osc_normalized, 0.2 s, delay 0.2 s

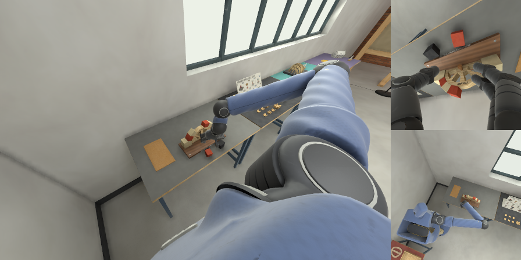R 504 -528 174, 38 -26 -89, 56 83 0, 75, tips 0 -49 176, 15 48 178, -15 48 178. Base. Head -40 45. Camera 117 -62 876, 54 -45 -72, -64 -76 0

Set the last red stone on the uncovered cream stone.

[-0.028, 0.013, -0.190, -0.023, -0.034, 0.153, 0.01, 0.000, 0.000, 0.000, 0.000, 0.000, 0.000, 0.000, 0.000, 0.000, 0.000, 0.000, 0.000, 0.000, 0.000]
